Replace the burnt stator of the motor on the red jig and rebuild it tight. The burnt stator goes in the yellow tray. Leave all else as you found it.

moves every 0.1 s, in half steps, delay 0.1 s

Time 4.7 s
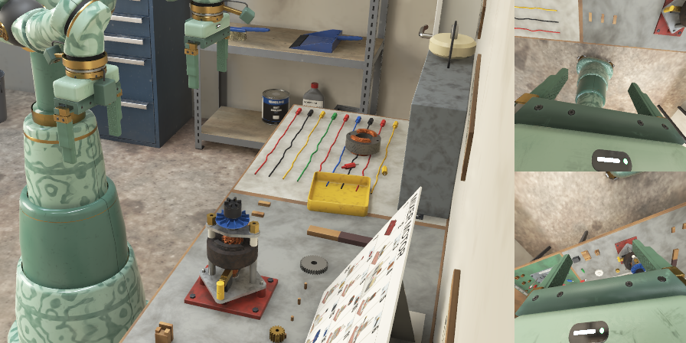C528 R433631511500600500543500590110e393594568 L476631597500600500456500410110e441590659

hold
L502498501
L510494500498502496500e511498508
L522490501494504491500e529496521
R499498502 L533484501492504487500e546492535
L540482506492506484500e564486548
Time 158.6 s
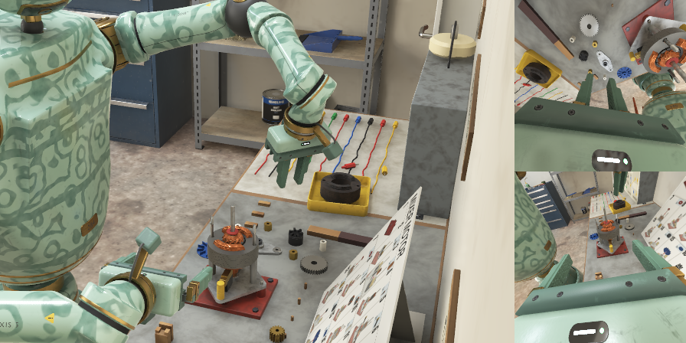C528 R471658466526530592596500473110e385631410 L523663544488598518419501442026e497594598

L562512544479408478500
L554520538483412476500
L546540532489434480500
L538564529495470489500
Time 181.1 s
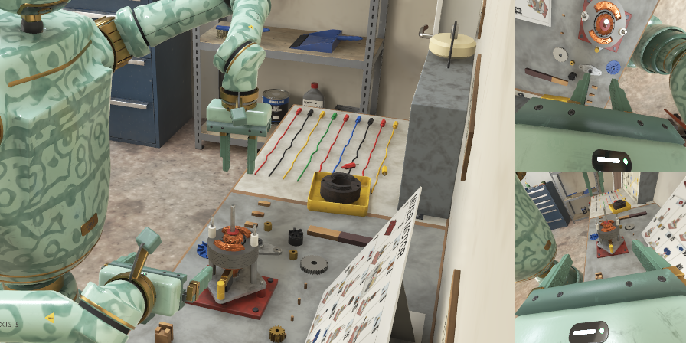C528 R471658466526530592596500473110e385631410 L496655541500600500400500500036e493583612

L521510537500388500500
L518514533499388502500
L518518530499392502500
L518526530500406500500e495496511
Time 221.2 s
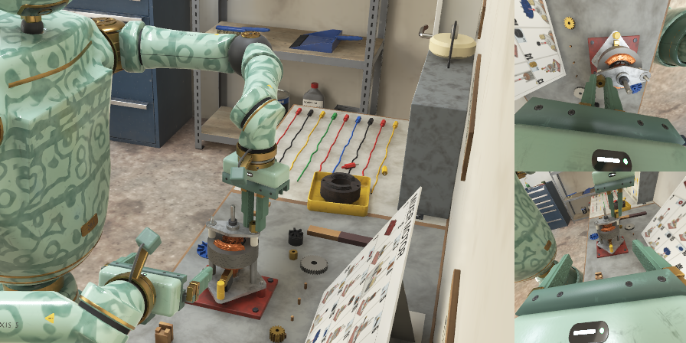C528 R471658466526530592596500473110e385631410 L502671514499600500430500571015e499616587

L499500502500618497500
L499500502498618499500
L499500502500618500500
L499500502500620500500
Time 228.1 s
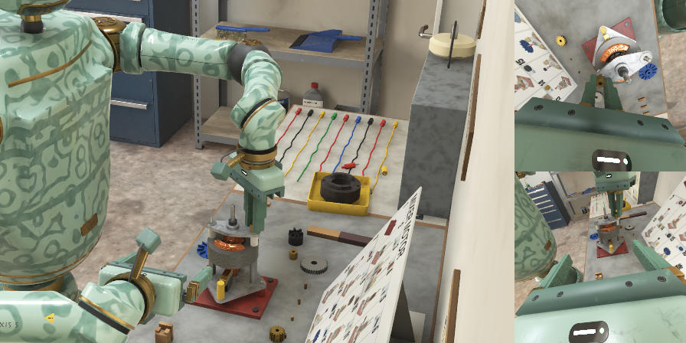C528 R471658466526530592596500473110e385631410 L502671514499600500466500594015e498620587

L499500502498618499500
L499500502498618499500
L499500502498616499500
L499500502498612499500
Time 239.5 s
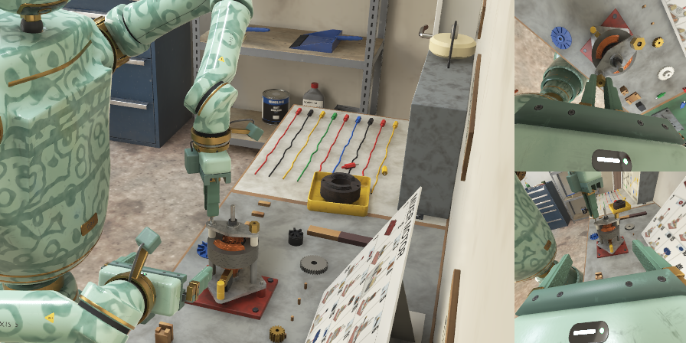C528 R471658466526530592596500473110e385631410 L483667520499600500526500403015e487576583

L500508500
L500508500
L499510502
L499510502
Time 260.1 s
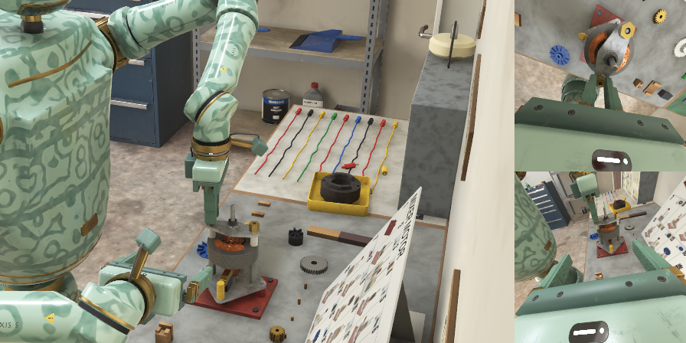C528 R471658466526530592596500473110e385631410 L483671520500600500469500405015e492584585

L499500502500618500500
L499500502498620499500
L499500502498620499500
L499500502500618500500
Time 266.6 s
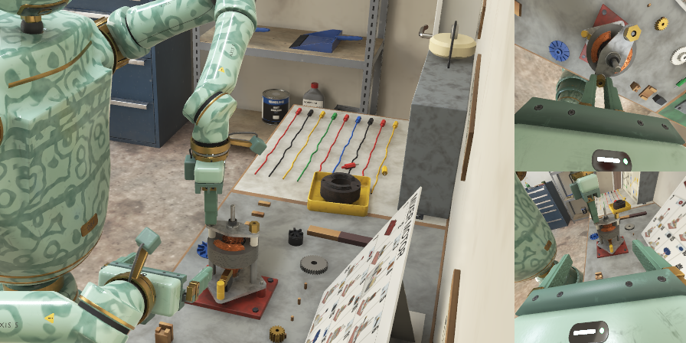C528 R471658466526530592596500473110e385631410 L482671520500600500490500401015e491582584

L500500500500618500500
L500500500498618499500
L500500500498618499500
L500500500498618499500
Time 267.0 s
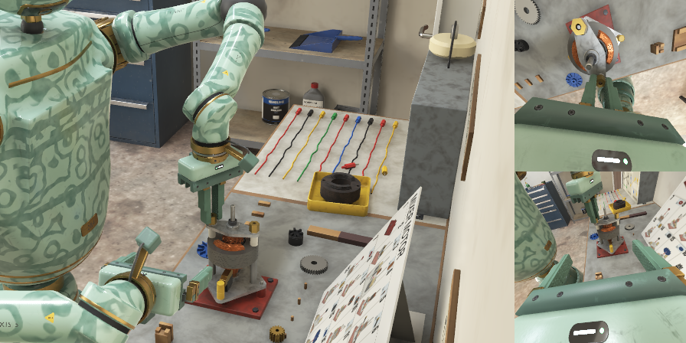C528 R471658466526530592596500473110e385631410 L483671520500600500418500443015e495592588

L500500500500618500500
L498500499500618500500
L498500499498618499500
L497500500498618499500
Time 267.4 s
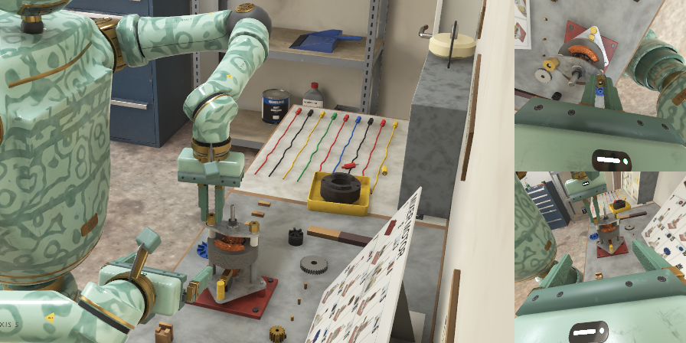C528 R471658466526530592596500473110e385631410 L483671520500600500404500526015e498601590

L497500500498616499500
L497500500498618499500
L497500500498618499500
L497500500498618499500
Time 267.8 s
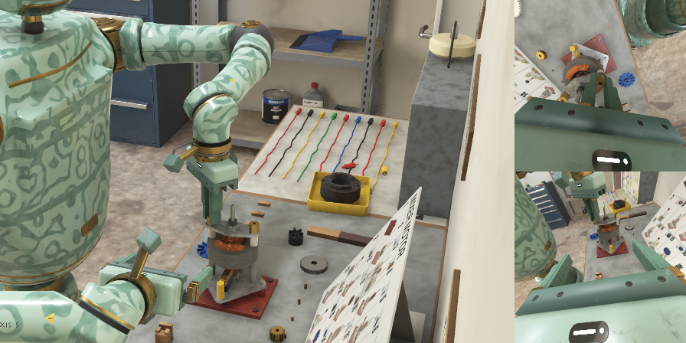C528 R471658466526530592596500473110e385631410 L483671520500600500458500591015e499610591

L497500500498616499500
L499500502498618499500e497550500
L499500502500618500500
L499500502500618500500
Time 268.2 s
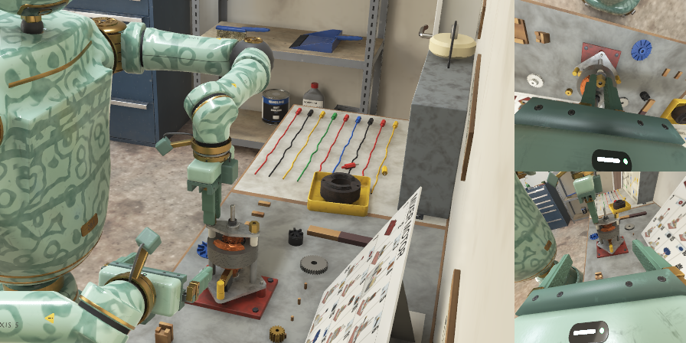C528 R471658465526530592596500473110e385631410 L483671520500600500542500591015e499619591

L498500503498602499500
L498500503498570499500
L499498502500496500500
hold
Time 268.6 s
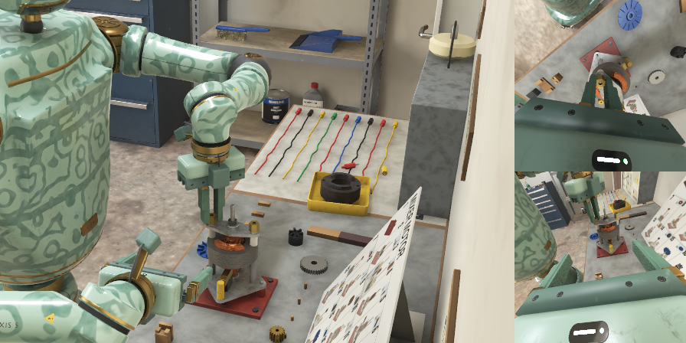C528 R471658466526530592596500473110e385631410 L482671520500600499591500542015e498626590

hold
hold
hold
L499498502500516500500
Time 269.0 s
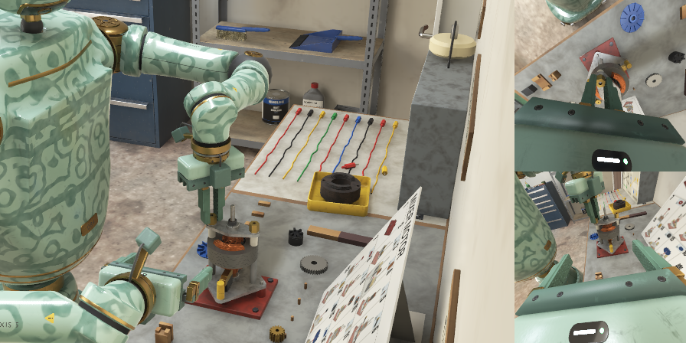C528 R471658466526530592596500473110e385631410 L483671520500600500586500551015e498625590

L499498502500534500500
L499498502500538500500
L499498502500532500500
L500498503500518500500
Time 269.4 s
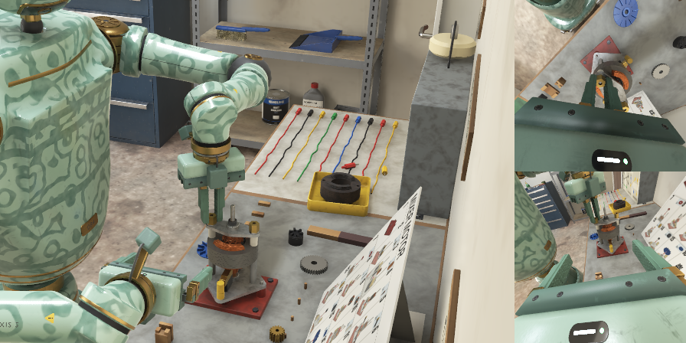C528 R471658466526530592596500473110e385631410 L482671520500600500595500531015e498627590

L500498503500508500500
hold
hold
L499500502500508500500
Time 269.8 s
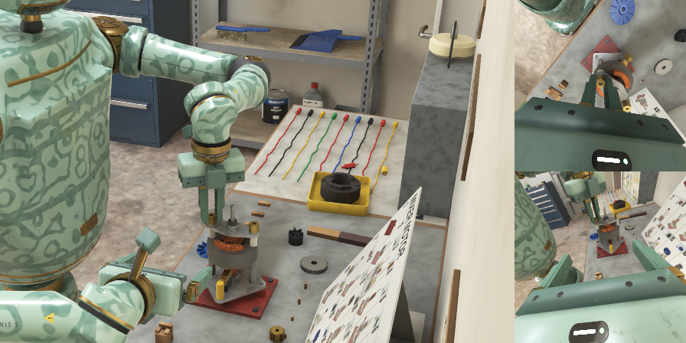C528 R471658466526530592596500473110e385631410 L482671520500600500596500528015e498627590

L499500502500512500500
L500500503500514500500
L500498503500512500500
L500498503500508500500
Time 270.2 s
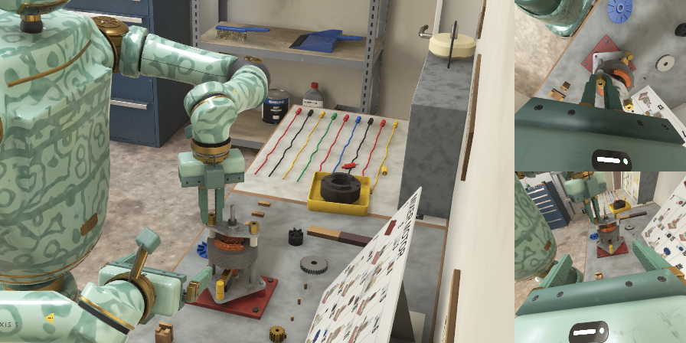C528 R471658466526530592596500473110e385631410 L482671520500600500598500521015e498628590

hold
hold
L499500502500500500500
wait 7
L499500502500500500513
hold
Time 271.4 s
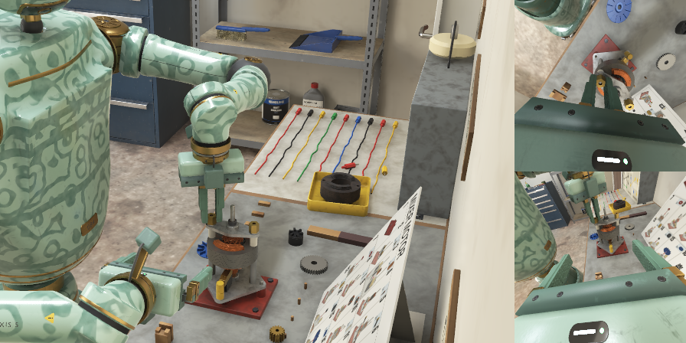C528 R471658466526530592596500473110e385631410 L482671520500600500598500520015e498628590

hold
L500498500
L500494500
L500484500500502500500
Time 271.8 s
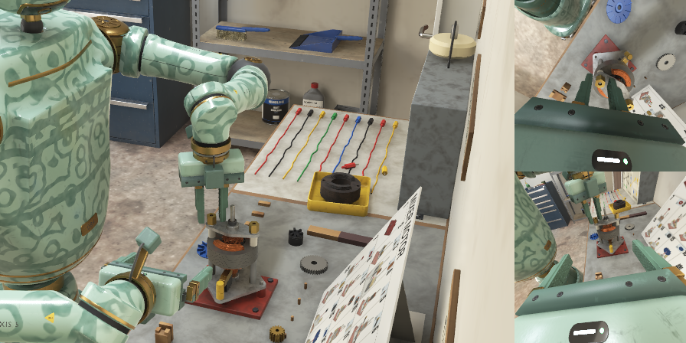C528 R471658466526530592596500473110e385631410 L482671520500600500598500520028e498628590

L499474502
L497474508500498500500
L497484518500490500540
L498512530500472500540
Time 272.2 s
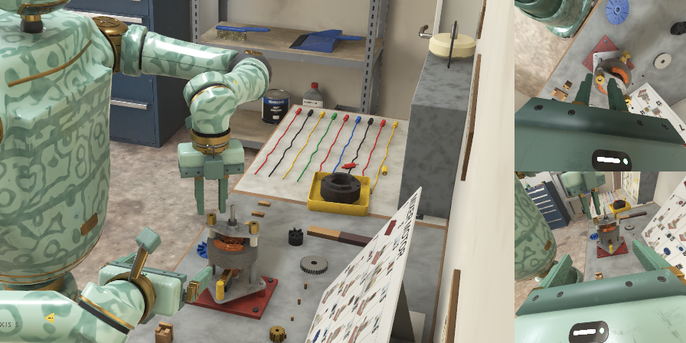C528 R471658466526530592596500473110e385631410 L482667521500600500598500521028e499624590

L496540544500454500540
L493564561500438500512
L491580575500428500500
L491586582502422501500
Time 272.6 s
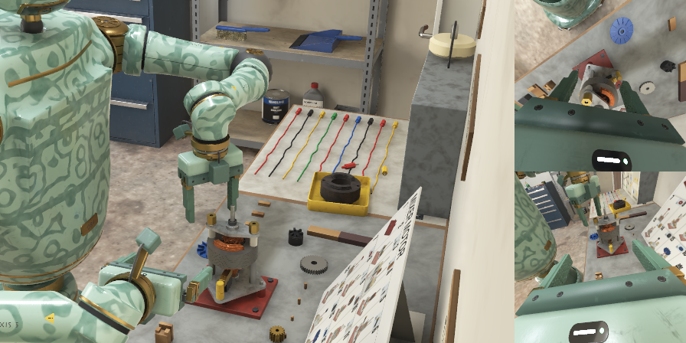C528 R471658466526530592596500473110e385631410 L482677532500600500583500555076e499627600

L491586582500422503500e479550585
L491574572500432500500e476546576
L493564559500444500500
L497550539500460500500
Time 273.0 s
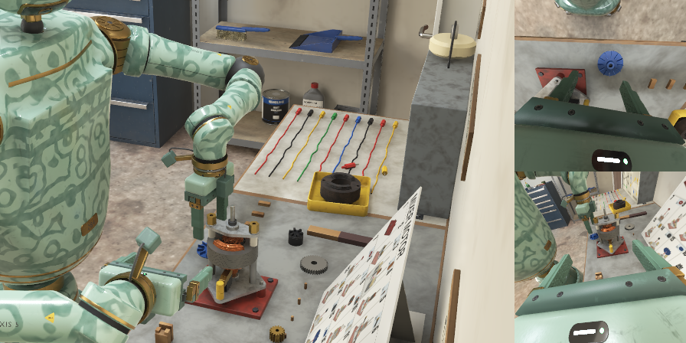C528 R471658466526530592596500473110e385631410 L480695549500600500539501592076e494638620

L497540525500476500500
L499534512
L499528504
L499516502
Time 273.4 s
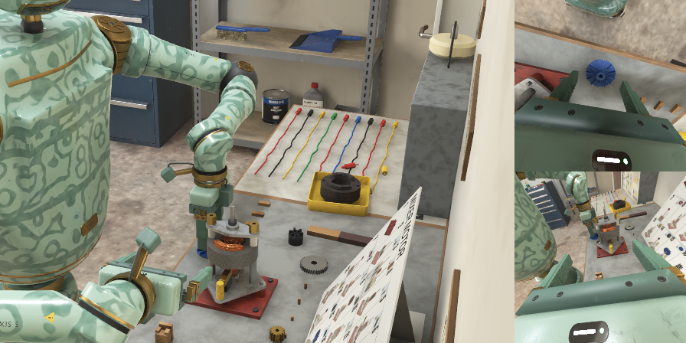C528 R471658466526530592596500473110e385631410 L479703552500600500529501596076e491642624

hold
hold
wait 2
L500510500
L502522501
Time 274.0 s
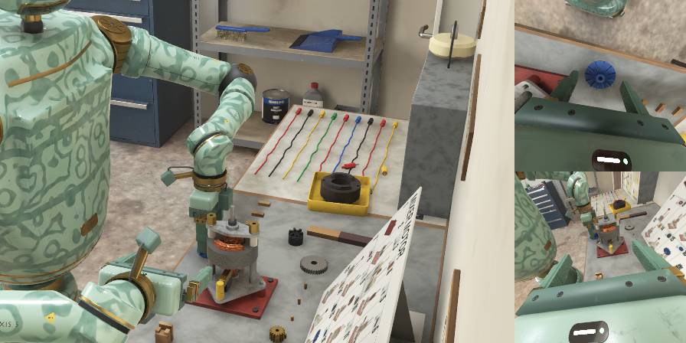C528 R471658466526530592596500473110e385631410 L479704553500600500529500596076e491643624

L502528501
L503526500
L500516500
hold
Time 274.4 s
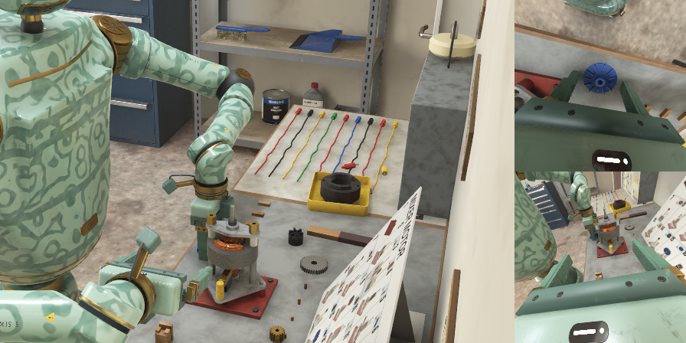C528 R471658466526530592596500473110e385631410 L480709552500600500530500596076e490646624

hold
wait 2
L500500500501500498467
hold
hold
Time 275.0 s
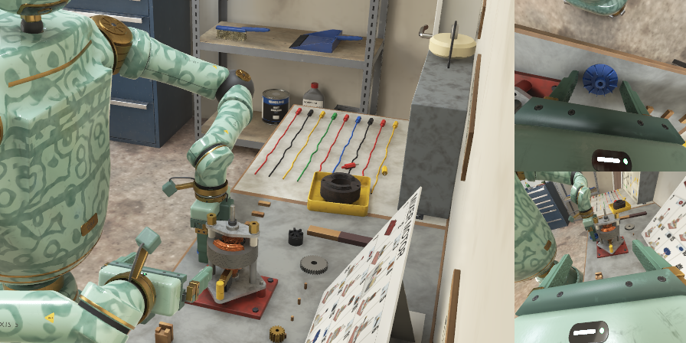C528 R471658466526530592596500473110e385631410 L480710552500600500530500596061e489647624

hold
L499492502
L499482502
L500462500
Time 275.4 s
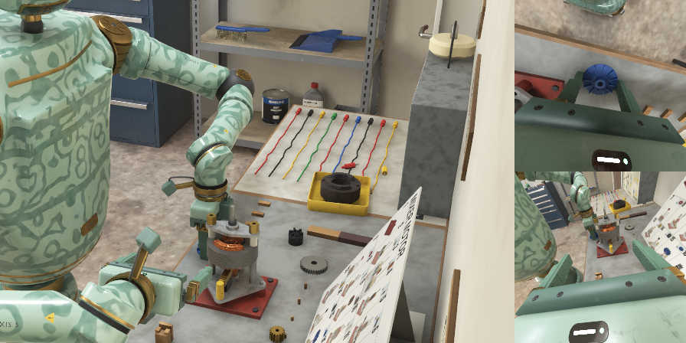C528 R471658466526530592596500473110e385631410 L480709553500600500529500596060e490646624

L500440500
L501416498
L500398497
L502390487500500503500
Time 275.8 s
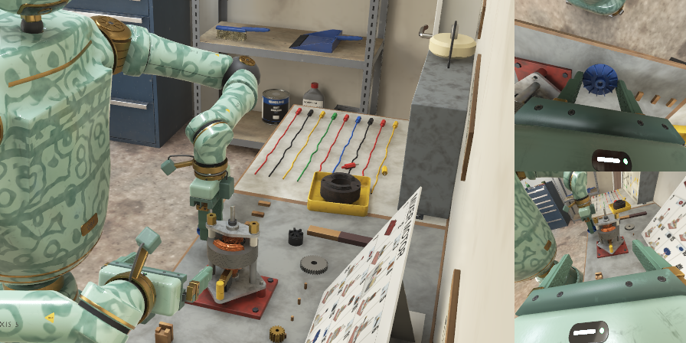C528 R471658466526530592596500473110e385631410 L480695552501600500529500596060e493639624

L507390473
L516396457
L521406439
L527420424
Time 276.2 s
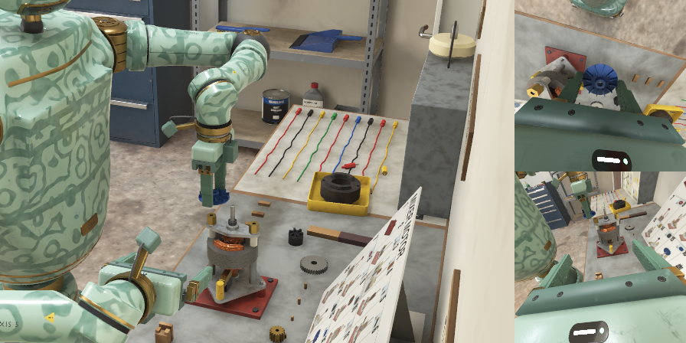C528 R471658466526530592596500473110e385631410 L482672546500600500529500596060e498622618

L531432414
L532444413e503470416
L530452416
L525464430
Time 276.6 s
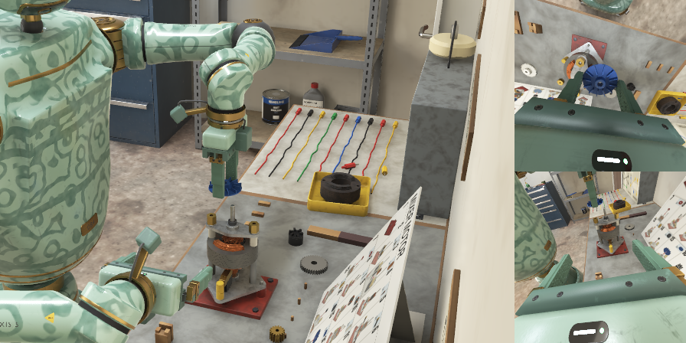C528 R471658466526530592596500473110e385631410 L489658527499600501529499596060e500611601

L519478449
L513496468
L507514483
L502524494
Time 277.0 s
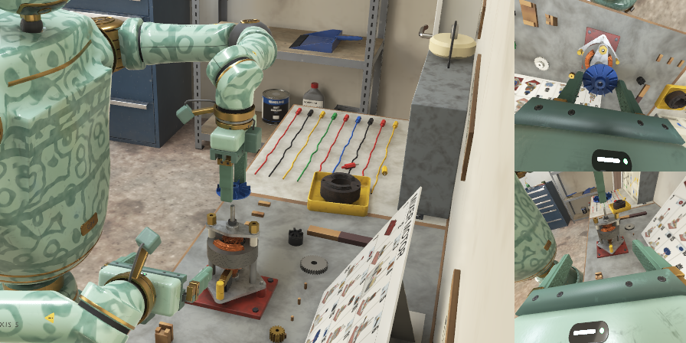C528 R471658466526530592596500473110e385630410 L493655517500600501529500596060e499608589

L500524500
L499518502
hold
hold
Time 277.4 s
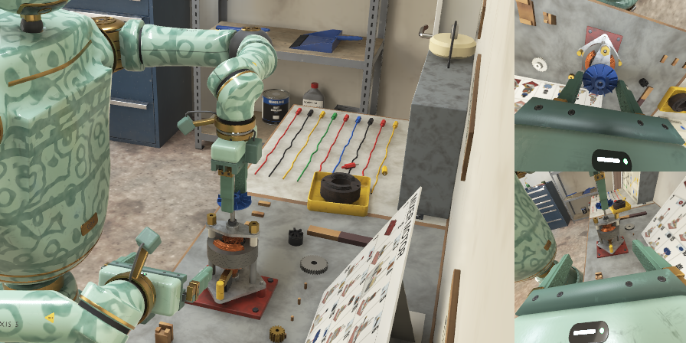C528 R471658466526530592596500473110e385630410 L493660517500600500529500596060e499612589

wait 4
L496500499
L496502499
L497506500
L499508502
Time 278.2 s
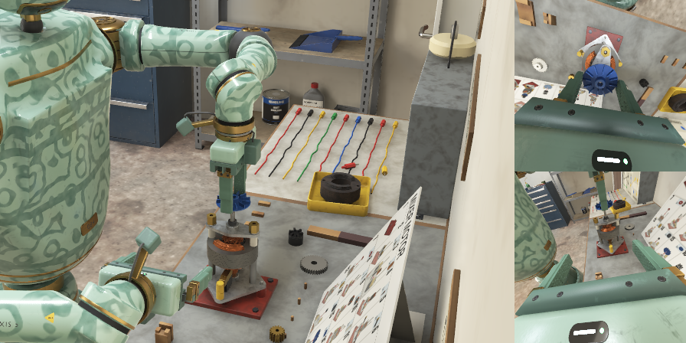C528 R471658466526530592596500473110e385630410 L492660517500600500529500596060e499612589

L499508502
L498510499
L498510499
L500510500
